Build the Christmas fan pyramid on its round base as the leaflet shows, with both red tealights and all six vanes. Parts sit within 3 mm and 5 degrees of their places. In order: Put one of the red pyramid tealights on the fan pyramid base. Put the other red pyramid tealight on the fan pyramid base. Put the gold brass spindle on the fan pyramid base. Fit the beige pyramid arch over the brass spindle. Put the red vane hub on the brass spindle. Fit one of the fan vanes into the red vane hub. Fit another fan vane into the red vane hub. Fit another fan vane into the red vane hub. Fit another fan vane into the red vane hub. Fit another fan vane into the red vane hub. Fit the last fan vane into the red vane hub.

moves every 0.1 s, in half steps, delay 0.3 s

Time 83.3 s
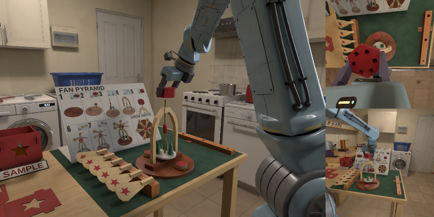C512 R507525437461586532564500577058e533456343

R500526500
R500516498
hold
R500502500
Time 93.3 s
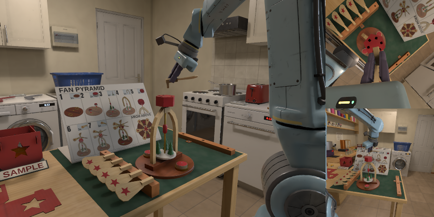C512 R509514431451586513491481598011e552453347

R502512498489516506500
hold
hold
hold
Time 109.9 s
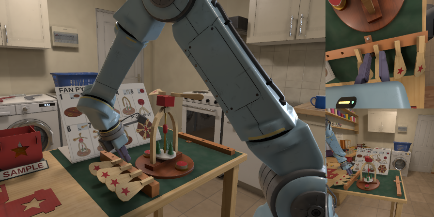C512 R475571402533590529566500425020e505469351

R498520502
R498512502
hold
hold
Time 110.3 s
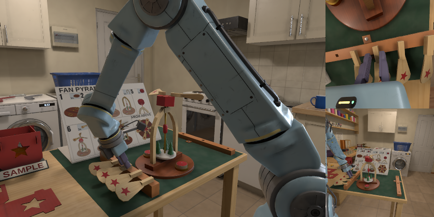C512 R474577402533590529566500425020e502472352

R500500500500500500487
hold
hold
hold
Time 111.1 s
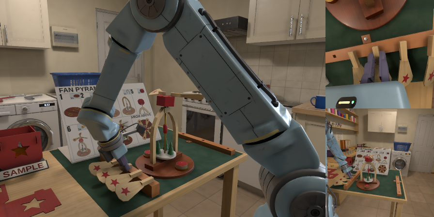C512 R474579403533590529567500425011e500473352

R500492500
R500484500
R500472500
R502460500
R504436501500498500500
R507412505500496500500
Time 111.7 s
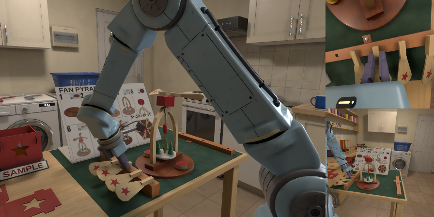C512 R474576403533590529566500425011e501472352

R516392511498494500500
R525378519498494502500
R535376527498492502500
R540380533498492500500
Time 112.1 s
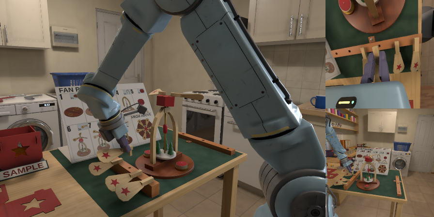C512 R475560404532590530568500427011e510467350

R547384540498492500500
R556392546500492502500
R563410553500492502500
R561436553498492500500
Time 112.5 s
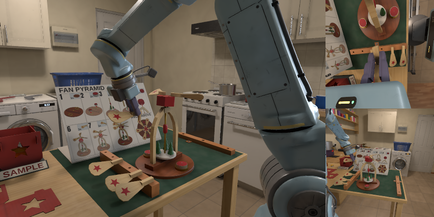C512 R484531411529591530573499431011e530457348

R548472544500494500500
R533498529500496500500
R516506513
R503504505
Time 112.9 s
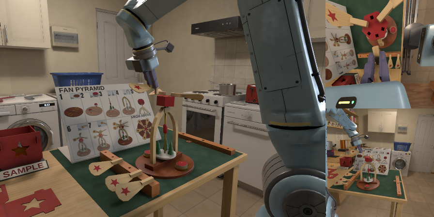C512 R497517421526591531576500435011e540455348

hold
hold
hold
hold
hold
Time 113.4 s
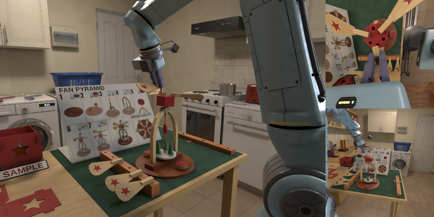C512 R499517423526591531577499436011e540455349

R504500503500492500500
R507500504500486500500
hold
hold
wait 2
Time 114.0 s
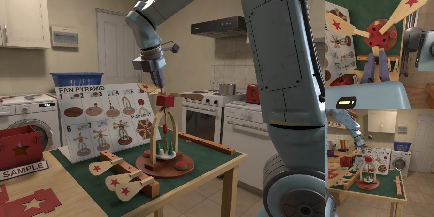C512 R500517424525591532580499440011e541454348

hold
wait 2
R500508500
R500514500
R500516500
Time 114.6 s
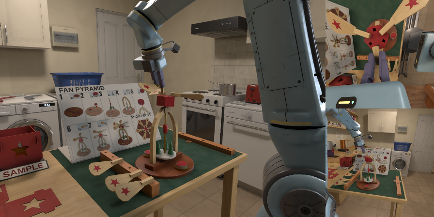C512 R500517424525591532581499441011e542454348

R500514500
R500508500
hold
hold
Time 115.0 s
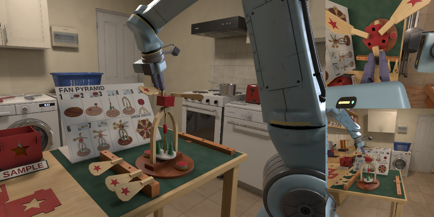C512 R500520424525591532581499441011e541454348

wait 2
R500510500
R498518500
R495520497
R493514495
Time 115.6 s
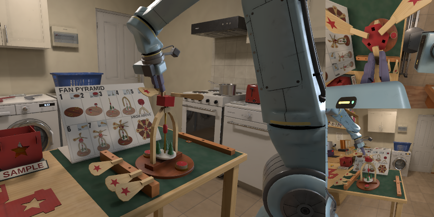C512 R500521424524591532581499441011e541454349

R495508495
hold
hold
hold
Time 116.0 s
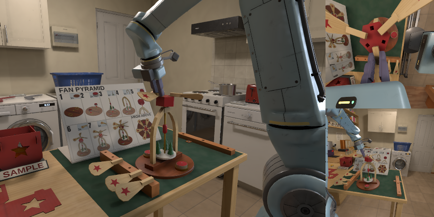C512 R499524423525591532581499441011e540455349

R500500500500500500510
R500500500500500500509
hold
hold
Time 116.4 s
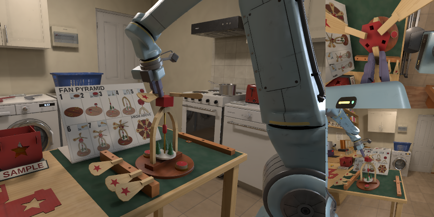C512 R499525423525591532581499441011e540455349

hold
hold
hold
R504490499
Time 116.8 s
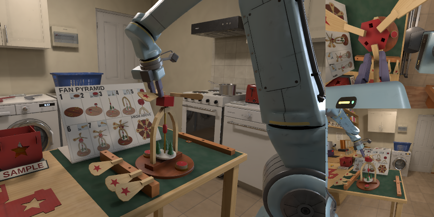C512 R499525423525591532581499441020e540455349

R507480495
R506476491497502504500
R502480482495504505500
R502486460493504507500
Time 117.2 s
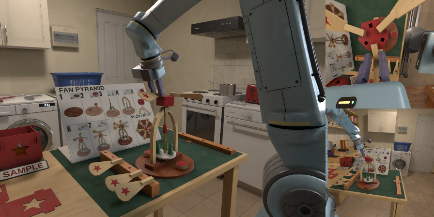C512 R499523423525591532581499441020e540455349

R504492431492506511500
R501510404489510512500
R496530389487510512500
R489554390485510511500
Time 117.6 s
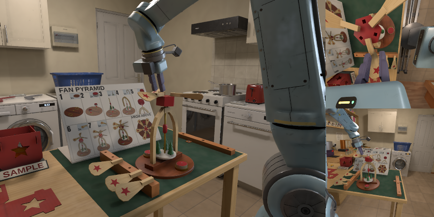C512 R500520416521594528579501439020e544453346

R487574404485510513500
R481592423485510513500
R478604438485510511500
R476614456486510509500
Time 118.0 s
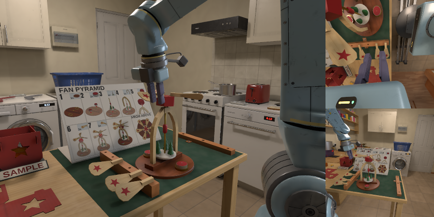C512 R499528393514597518574502433020e555452340

R476618475488510510500
R484608491490508508500e420514523
R490594500493506507500
R493570505
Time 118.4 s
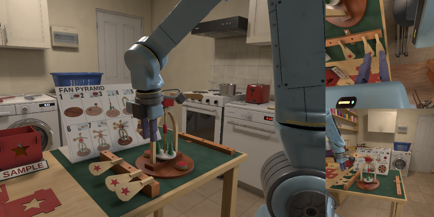C512 R493554381506600506568500427020e544453343

R498544508
R501520504500500502500
R500506502
hold
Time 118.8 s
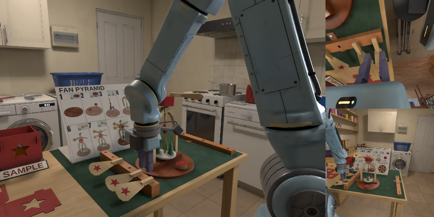C512 R492569381504600502566499425020e533456347

hold
hold
R500508500
R500520500
R498528500500498498500
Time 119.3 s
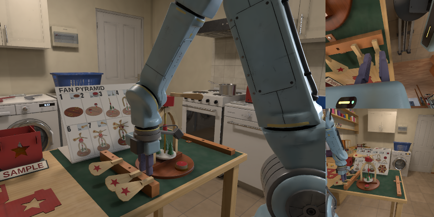C512 R492571381503600502566500425020e531457348

R498530500
R498526502
R499520504
R500512502
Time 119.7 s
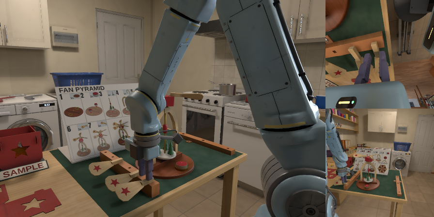C512 R491576381503600502567499426020e528458349

hold
hold
R500498500500500500487
hold
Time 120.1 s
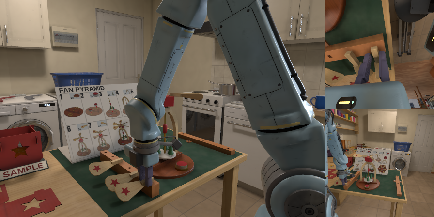C512 R491579381504600502567499426020e523460351

hold
hold
hold
hold
hold
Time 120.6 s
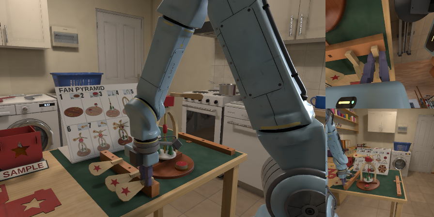C512 R491579382503600502567499426011e524460351

hold
R500494500
R500484500
R500472500
R500460498
R501434496
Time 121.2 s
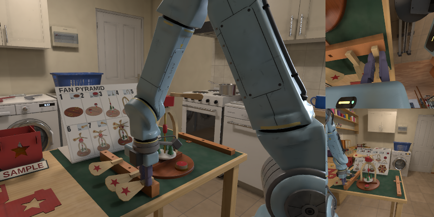C512 R491578382504600502567499426011e525459351

R501408494500504502500
R502388492500510502500
R503378495500518502500
R505372507500530502500
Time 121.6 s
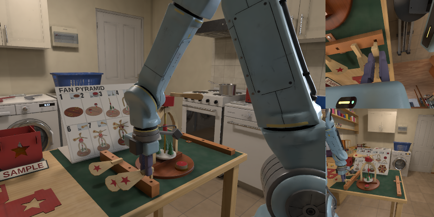C512 R491569381503600503567500426011e532456347

R505376525500538502500
R504384550500546502500
R504394572500552502500
R504412595498554502500
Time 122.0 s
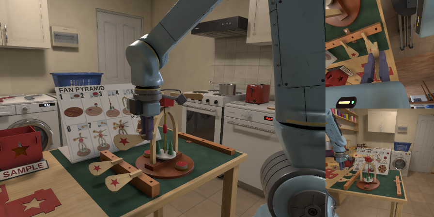C512 R492540382501600503553502415011e554452340

R503428609498554502500
R502448621498550502500
R502466625498544500500
R499494616498534500500e421524558
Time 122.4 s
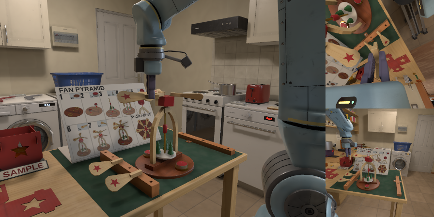C512 R493518398500600502517502402011e550452344

R498516602498526500500
R496528569500514500500
R498530538500506500500
R501520515
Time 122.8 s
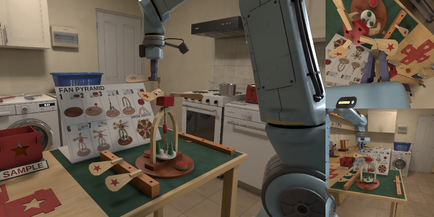C512 R494513423500600500488500401011e535457355

R499508506
hold
hold
hold
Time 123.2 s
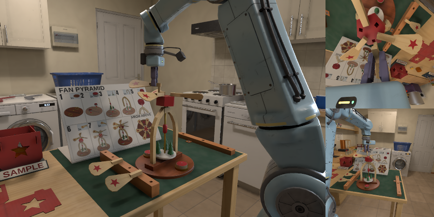C512 R493518430500600499483499401011e531459359

hold
hold
R504502503500494498500
R505502505501488496500
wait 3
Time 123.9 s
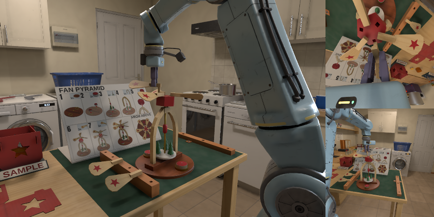C512 R494518431501600499485500401011e531459359

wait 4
R500506500
R500512500
R500516500
R500514500
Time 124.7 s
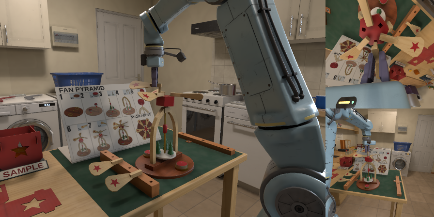C512 R494518431502600500488500401011e531459360

R500510500
hold
R500500500
hold
